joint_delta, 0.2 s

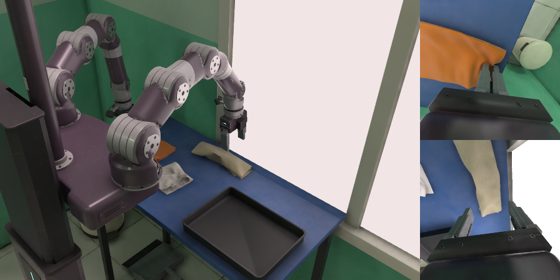R joints -12 62 12 65 -1 37 103, 573 -80 115, 7 0 -100, 100 1 7, 78. L joints 28 69 7 91 12 14 -34, 423 365 15, 1 -5 -100, -9 99 -5, 8. Torso joints 809. Base. Camera -444 -913 1041, 60 56 -58, 69 -72 1

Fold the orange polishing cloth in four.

R500501499499500501501500 L496503502499502497497497 B500500500
